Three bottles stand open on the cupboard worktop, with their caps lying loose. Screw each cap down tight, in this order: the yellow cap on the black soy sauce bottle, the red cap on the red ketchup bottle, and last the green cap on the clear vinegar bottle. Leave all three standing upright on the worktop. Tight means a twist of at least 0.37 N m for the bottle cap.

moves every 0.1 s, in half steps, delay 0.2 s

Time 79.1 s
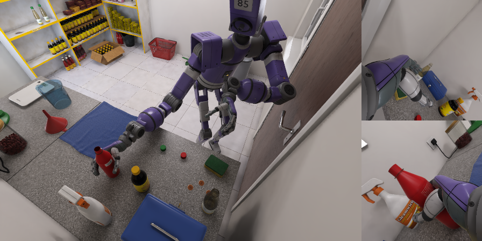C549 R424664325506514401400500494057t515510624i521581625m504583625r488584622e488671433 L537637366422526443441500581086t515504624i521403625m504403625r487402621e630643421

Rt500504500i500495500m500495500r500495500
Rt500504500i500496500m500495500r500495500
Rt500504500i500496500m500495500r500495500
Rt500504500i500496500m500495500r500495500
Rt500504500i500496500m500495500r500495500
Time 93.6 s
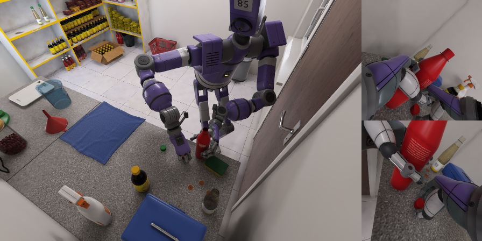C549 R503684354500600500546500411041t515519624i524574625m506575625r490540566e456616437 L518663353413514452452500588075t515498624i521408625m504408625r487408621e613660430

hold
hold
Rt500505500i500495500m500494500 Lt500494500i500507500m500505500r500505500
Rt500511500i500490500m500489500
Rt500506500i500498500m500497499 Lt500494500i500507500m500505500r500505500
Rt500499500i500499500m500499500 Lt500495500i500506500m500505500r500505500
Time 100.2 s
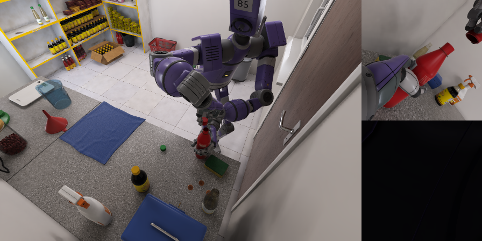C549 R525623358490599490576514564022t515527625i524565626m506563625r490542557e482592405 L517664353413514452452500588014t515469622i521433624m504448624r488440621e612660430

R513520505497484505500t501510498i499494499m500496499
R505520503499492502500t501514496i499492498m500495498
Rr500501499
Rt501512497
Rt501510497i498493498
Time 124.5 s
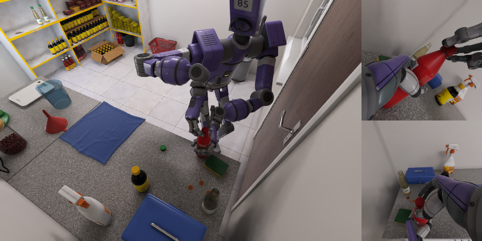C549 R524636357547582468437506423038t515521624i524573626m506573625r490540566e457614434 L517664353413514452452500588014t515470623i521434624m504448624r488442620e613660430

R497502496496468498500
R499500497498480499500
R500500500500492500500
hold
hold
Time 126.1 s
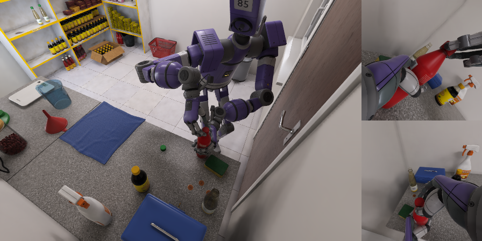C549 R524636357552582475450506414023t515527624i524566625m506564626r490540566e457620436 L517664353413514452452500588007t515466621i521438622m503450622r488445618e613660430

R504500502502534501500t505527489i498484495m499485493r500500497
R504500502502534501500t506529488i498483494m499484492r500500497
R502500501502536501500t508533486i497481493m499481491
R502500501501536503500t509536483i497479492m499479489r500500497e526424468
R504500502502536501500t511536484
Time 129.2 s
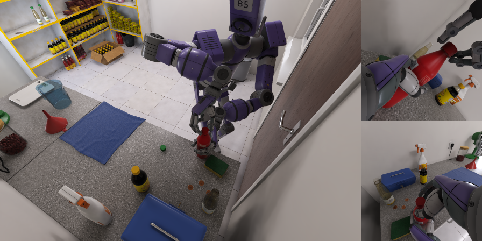C549 R525636357520584450405505470036t515521624i524572625m506572625r490541566e473582419 L517664353413514452452500588014t514469623i522433624m504448624r488442619e613660430

R498500499500498500500t500499500i500501500m500501500
R497500496498484499500
R497500496496470498500
R497498496496462500500 Lr500501499
R496500498496462500500 Lt501485496
R496500498498462499500
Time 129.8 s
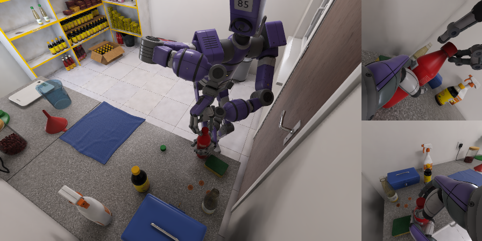C549 R525636356529583453411505454038t515520624i524573625m506573625r490541566e467589424 L517664353413514452452500588015t514470623i522433624m504448624r488442619e613660430

R496502498499462497500 Lr499500500
R496500495499460497500
R497500496498462499500
R497500496498462499500
R498502499498460499500
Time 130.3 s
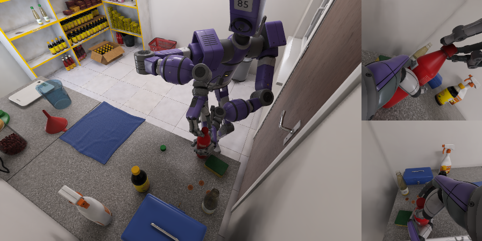C549 R525636356545582464432505427038t515520624i524573625m506573625r490541566e458610433 L517664353413514452452500588014t515469623i522433624m504448624r487442619e613660430

R496500498498462499500
R497500496498464499500
R499500497498476499500
hold
hold
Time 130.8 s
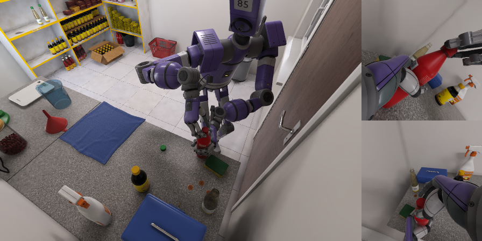C549 R525636356555581479458505409038t515520624i524573625m506573625r490541566e457624437 L517664353413514452452500588014t515469623i522433624m504448624r487442619e613660430

hold
R498500499502502501500t500505500i500495500m500496500 Lt502476492i499511497m500508496r501502499
R498502499503504499500 Lt503468487i499515495m500510495r501503499
Ri500495500m500496500 Lm501510495
R500500500500504500500t500504500i500495500m500496500 Lr500503499
Ri500495500m500496500 Lt502473489i499509498r500503499
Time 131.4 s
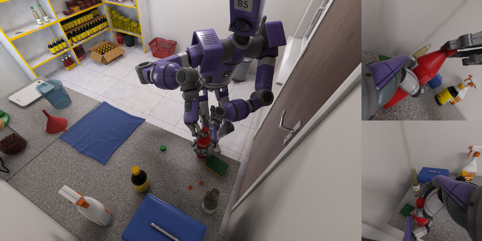C549 R524636356555581479457506410030t515524624i524569625m506570625r490541566e457624437 L517664353413514452452500588008t516466621i521437622m504450623r488443618e613660430

R502500501500504500500t500504500i500495500m500496500
Rt500499500i500495500m500496500
R500500500502504501500t501507498i499497499m500497499
R500500500502514501500t503524492i498490496m500490496r500500498
R502500501502526501500t505539483i497483493m499484492r500500497
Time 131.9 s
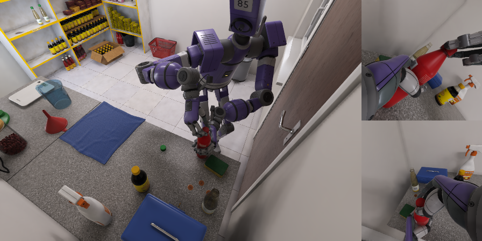C549 R525636356554581478455505411024t515525625i524563626m506565625r490541566e457623437 L517664353413514452452500588006t516465621i521438622m506450623r488444618e613660430

R502500501501532503500t506541481i497480492m499482491
R501500503501532503500m499480491r500500497
R501500503502534501500i497479492r500500497
R502500501502534501500m500479490
R502502501502534501500r500500497
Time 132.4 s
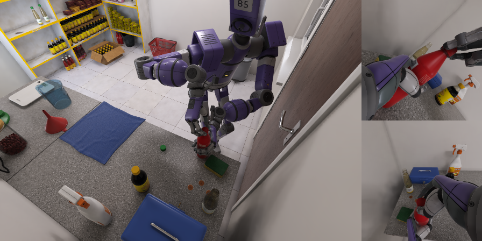C549 R525636356546582467435506424020t511530623i523563625m505566625r490541562e458610433 L517664353413514453452500588007t515465621i521438622m506450623r488444618e613660430

R502502501502534501500
R502502501502534501500t513537482m499477488r500501497e533432468 Lt502473490r501504499
R502502501501534503500
R502502501501534503500t515537483m498476488r500501498
R502502501501532503500
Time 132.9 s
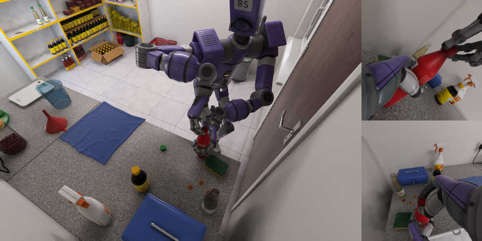C549 R525636356534583457416507446018t508531622i524562625m508567626r490541558e465592426 L517664353413514453453501588007t515466621i521438622m506450623r488444618e613660430

R500502500500522500500t518536483m496474486r499501499
hold
hold
Rt520536482i496481491m493473485
hold
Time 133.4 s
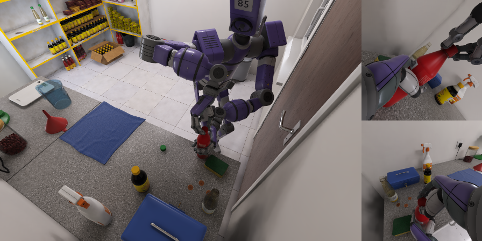C549 R525636357526584452408506461018t507532622i524561625m512567626r489543556e470585422 L517664353413514453453501588007t514466621i521438622m506450623r488444618e613660430

Rt522536482
Rt516529489i497485494m498479490 Lt504475491i500507499m499505498r500504498
Rt507510498i499495499m501492498 Lt503480494i500504500m499504499
Rt499500500i500501500m501500500 Lt503483496i500502501m499503500r500503499
Rt500499500i500502500m501501500 Lt503485497i500502500m500505498r500501499
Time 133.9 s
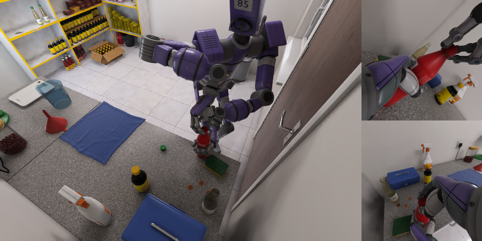C549 R525636356526583451408506461018t507532622i524561625m506568626r489543556e470585422 L517664353413514454453501588007t514466621i521438622m505450623r488444618e613660430

Rt501498500i500502500m501502499 Lt503485497r500501500
Rt501498500i500502500m501502499 Li500503500m500505498r500501500
Rt502495500i500506499m500505499r500499502 Lt502484496i500502500m500504499r500499501
Rt505492501i499509499m499503499r500499505 Lm500503499
Rt507493502i499509500m498501500r501499505 Lt501485497
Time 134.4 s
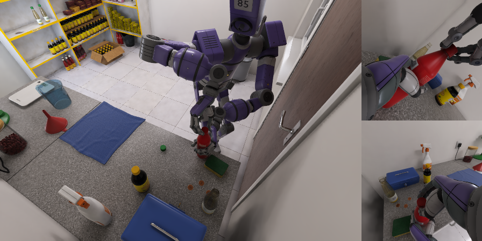C549 R525636356525584451408506462025t507528622i525565626m508571626r489543556e470585421 L517664352413514452452501588013t515470623i521434624m504449623r488444618e613660430

Rt506496502i499504501m499499500r501499506
Rt503499501i500500501r500499505
Ri500498500r500499504
Rt501501500
Rr500500501
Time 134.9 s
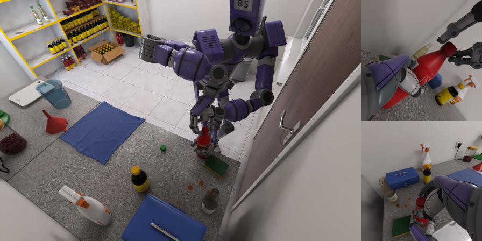C549 R525636356525584451408506462038t514521624i524573626m507573626r490541564e470585421 L517664353413514452452500588014t516470623i521433624m504449624r488443619e613660430

Rt501500500
R500500500500498500500t500499500i500501500
R498500499500484500500t500499500
R496502500500470500500
R496502500500464500500 Lt500485496m500503499
R496500498499464497500
R497500496499464497500
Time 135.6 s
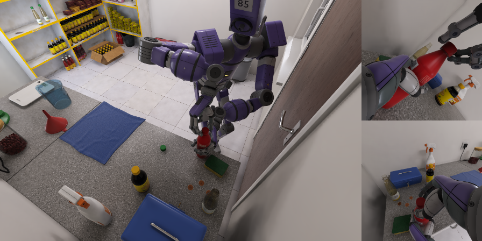C549 R525636357532584455414506450038t515521624i524573625m507573626r490540566e464593426 L517664353413514452452500588014t516470623i521433624m504448624r488443619e612660430

R496500498498462499500
R496502498498462499500
R497500496496464498500
R497500496497462496500
R497502496499462497500
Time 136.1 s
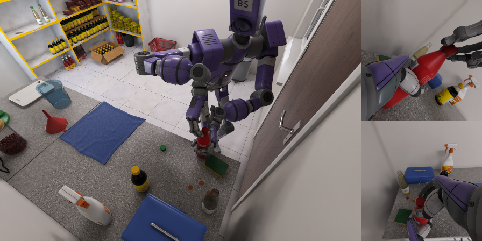C549 R524636357546583468435507424038t515521624i524573625m507573626r490540566e457614434 L517664353413514452452500588014t516469623i521433624m504448624r488443619e612660430

R497502496498462499500
R497500496498462499500
R497500496498462499500
R497500496498464499500 Lt499486497m501504499
R499502497498464499500
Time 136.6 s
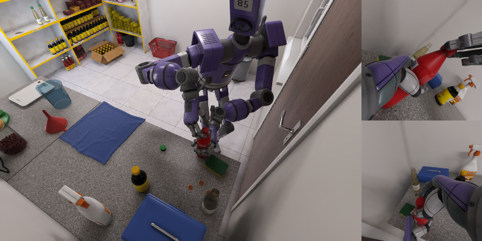C549 R524636356556581484464506407038t515521624i524573625m507573626r490540566e457626438 L517664353413514452452500588014t516469623i521433624m504448624r488443619e612660430

R499500497499464497500
R498500495499462497500
R498500495496462498500
R500502496496462498500
R499502497498462499500
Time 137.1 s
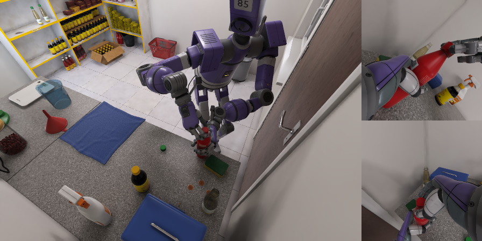C549 R524636356560580502497505400038t515521624i524573625m507573626r490540566e458626437 L517664353413514452452500588015t515470623i522433624m505447625r488442619e612660430

R500500496498462499500
R500500496498466499500
R499498497498478499500
hold
R500500500
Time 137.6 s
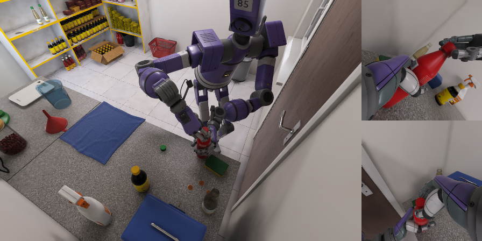C549 R524636356557580520528503404038t515521624i524573625m507573626r490540566e458617434 L517664353413514452452500588015t515470623i522433624m505447625r488442619e612660430

hold
Rt500503500i500497500m499496500 Lt501480494i499507499m500507497
Rt500505500i500495500m499494500 Lt503468487i499514496m500510495r500502499
R499500502498502499500i500495500m500494500 Lt503467486i499515496m500511495r500503499
R499500502498504499500t500504500i500495500m500494500
R500500500501504498500t500504500i500495500m500494500 Lt502472489r501503499
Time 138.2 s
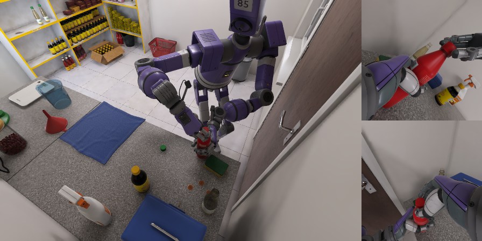C549 R524636356557580520529503404029t515525624i524569625m506568626r490540566e458618434 L517664353413514452452500588008t516466621i521437623m504450623r488443618e612660430

R500502500502504501500t500504500i500495500m500499499
Rt500501500i500499500m500498499
R499502502500502500500t502516495i499493497m500491496r500500499
R500500500500506500500t503530489i498486495m499483493r500500497
R501500503502516501500t503529489i498485495
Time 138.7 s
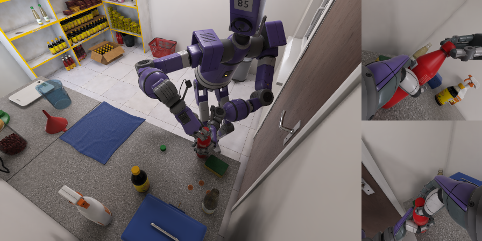C549 R524636356558580518526503404023t515528624i524566625m506565625r490540565e458620435 L517664353413514452452501588007t515466621i521437622m503450623r489444618e612660430

R501500503502526501500i498485495m499483493r500500497
R501500503502532501500r500500497
R499500502502534501500t506532487i497483495m499481492e496516516
R501502503502536501500t508535484i497481493m499479490r500501497
R501502503502536501500t510538482i496479492m499476488r500501497
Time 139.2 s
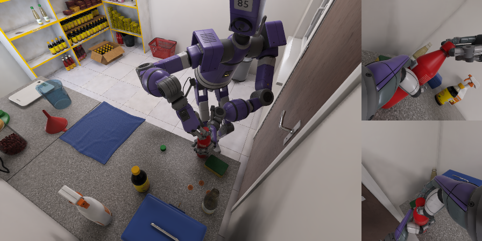C549 R524636356560580506505504400021t511530623i524565625m506566626r490540561e457626437 L517664353413514453452500588007t515466621i521437622m503450623r489444618e613660430

R501502503502536501500
R499502502502534501500t513537482r500501497
R499502502502522501500
R500504500
Rt516536482i498479491m501474486r500501499
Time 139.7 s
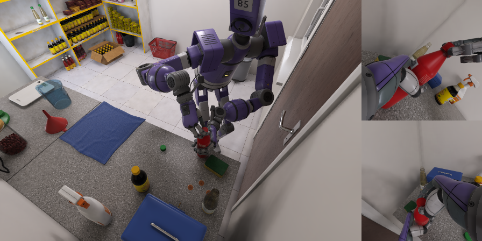C549 R524636357559580491478505403019t508532623i523564625m504566626r490542556e457627438 L517664353413514453453501588007t515466621i521437622m503450623r489445618e613660430

hold
R500502500500504500500
R500500500500514500500
R499500502499524502500
R499500502499528502500t515537482i494479491m493473486
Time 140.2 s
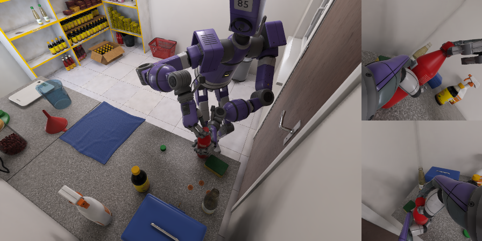C549 R524636356558581489474506404019t511531623i526563625m512566626r490543555e457627438 L517664352413514453453501588007t515466621i521437622m503450623r489445618e613660430

R499498502500528500500
R500500500500520500500t518536482m494472485
hold
Rt522536482
hold
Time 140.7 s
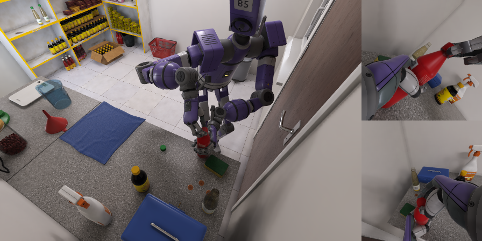C549 R524636357555581480458506409018t507532622i524564625m508567627r490543555e457624437 L517664353412514454453501588007t514466621i521438622m503450623r489445618e613659430

hold
Rt513519494i498488496m498485494 Lt502478493i500507499m501505498
Rt499500500i500499500m500499500 Lt501481495i500505500m501504499r500501500
Rt500499500i500501500m500501500 Lt501484496i500503500m501503499
Rt501498500i499502499m500501499 Lt501485496m501504498r499500500
Rt502498500i499502499m500501499 Lt502484496i500504499m501505497
Rt502498500i499502500m500502499 Lt502485497i500504499m500505498
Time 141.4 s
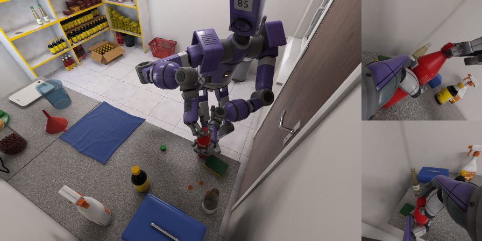C549 R524636357555581480458506410022t505531622i524565626m508570627r490543555e457624437 L517664353413514453453501588011t514468622i521435624m504449624r489444618e613659430

Rt504492501i500507500m499505499r500498504 Lt501486497m500504499
Rt507491502i500507500m499503499r500499505 Li500503500r501500500
Rt506494502i500504500m498501499r500499506
Rt504498502r500499506 Lt500485497i500503500r500499500
Rt502500501i500499500r500499505
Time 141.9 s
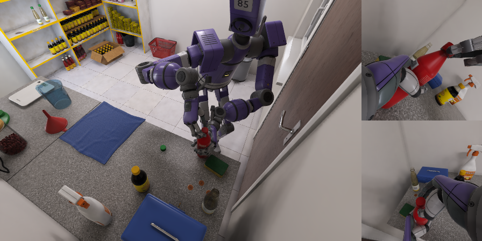C549 R524636357554581479457506410036t511522623i524573625m507573626r490542559e457624437 L517664352413514452452500588013t515470623i521434624m504449624r488443618e613660430

Ri500499500r500499504
Rt501500500
Rt501500500
hold
R498500499501500498500t501505500i500495500m500495500
R499500497504500497500
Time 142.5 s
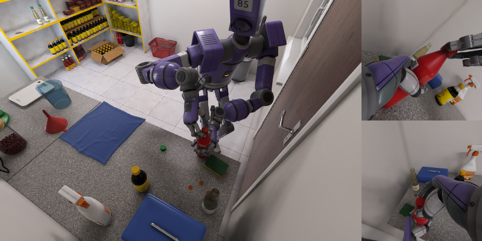C549 R524636357554581479457506410037t515521624i523573625m506573625r490540566e457624437 L517664352413514452452500588014t515471623i521434624m504449624r488442618e613660430

R499500497t500505500i500495500m500495500
R499500497t500504500i500495500m500495500 Lt501485496m500504499r500499501
Rt500504500i500495500m500495500
Rt500499500i500495500m500498500
Rt500506499i500497499m500497499 Lt500485496m501506497r500498502
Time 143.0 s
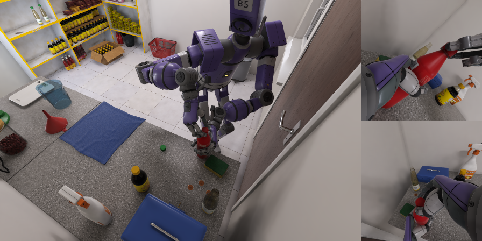C549 R524636356555581480457508410024t515526625i524565626m506566626r490540566e457623437 L517664352413514452452500588014t515470623i521434624m504448624r488442619e613660430

Rt501519494i499492497m500492496r500500498
Rt503532488i498487495m499487494r500500497
Rt504534486i498485495m499485494 Lt500493498i500502499m500502499r500501500
Ri498484495m499485494r500500497 L502500501t500501500i499500500m499499501r500501499
Rr500500497 Li500499500m499498501r500500499
Ri497484494 L504500502t500501500i500498500m500498500r500498499
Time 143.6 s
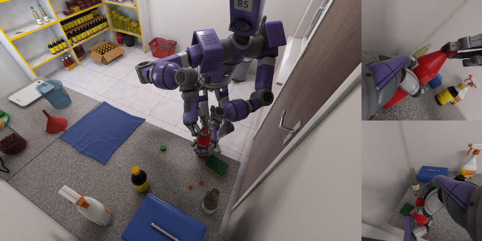C549 R524636356555581480457508410020t515529624i524564625m505565625r490540563e457623437 L517664352413514452452500588014t515470623i522433624m505449624r488440621e613660430

Rr500500497 Lt499500500i500498500m500498500r500497500
Lt500501500i500498500m500498500r500497500
Rr500501497 L504500502t499508500i500490501m500486500r500489501
Lt499516501i500481501m500476500r500487501
L504500502t499524500i500475500m500473500r500481501
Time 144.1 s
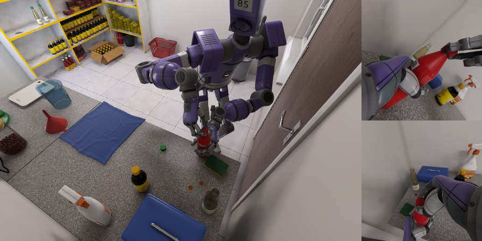C549 R524636356555581480457508410020t516529624i524564625m505564625r490540559e457623437 L518664353413514452452500588023t516475623i521429624m504444625r488437620e613660430

Rt503532487r500501498 Lt500521501i500480500m500478501r500483502
L502500501t500517500i500486500m500479500r500480501
L502500501t500508500i499495501m500486500r500484500
L504500502t500502500
Li500502500
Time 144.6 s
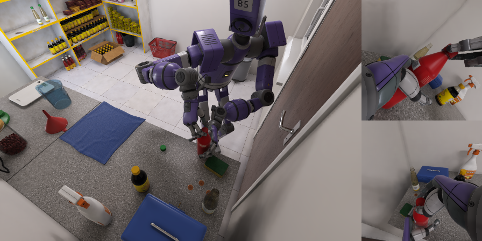C549 R524636356555581480457508410020t515529624i524564625m505564625r490542556e457623437 L518664353413514452452500588085t515504624i521399625m504408625r488409622e614660431

L502500501i500503500
L502500501i500503500
L507498504
L515496510e522500498
L530494516e537502499
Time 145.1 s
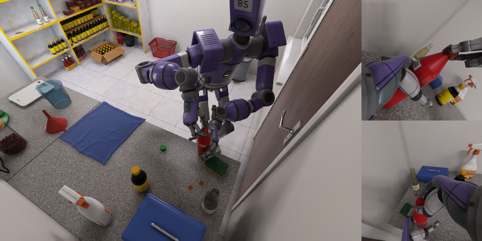C549 R524636356555581480457508410020t515529624i524564625m505564625r490542556e457623437 L519664354413514452452500588086t515504624i521402626m504403625r488402622e615661431

L545492526e554506504
R500490500 L555488529e562508510
R500474500 L558486532e562512515
R492458498500502500500 L547468531500496500500e543520521
R480454499500504500500 L529442531500492500500e516508508
